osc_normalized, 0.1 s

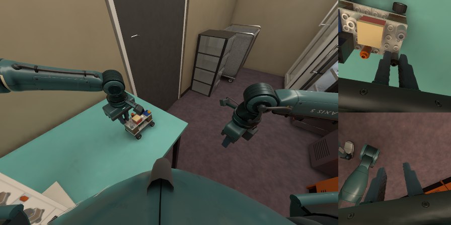R 319 -242 113, 0 -1 -100, 56 -83 1, 30. L 453 180 108, 12 14 -98, -77 64 -1, 15. Base. Head -3 46. Camera 109 -5 498, 70 -4 -72, -5 -100 0

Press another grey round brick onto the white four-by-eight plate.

[0.000, 0.000, 0.000, 0.000, 0.000, 0.000, 0.46, -0.001, 0.000, 0.009, 0.000, 0.000, 0.000, 0.99, 0.000, 0.000, 0.000, 0.000, 0.000]
